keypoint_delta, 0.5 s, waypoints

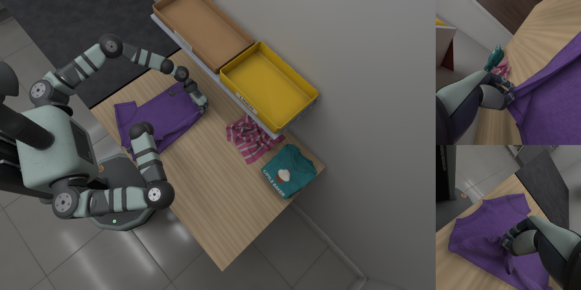R -262 1052 376, 15 97 -19, -58 24 78, 0, tips 12 39 101, 14 50 105, 3 47 104, -11 43 102. L -17 1099 556, 19 97 -15, -70 24 67, 0, tips 14 -40 101, 23 -47 105, 3 -45 105, -11 -41 102. Base. Camera 1963, 5 95 32, 100 -6 0

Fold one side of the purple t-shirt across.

R466533538510494487510497486t504520489i502483493m501494497r500501500 L488510514510498491509496491t502480489i493517492m501508496r500500500 B500500500
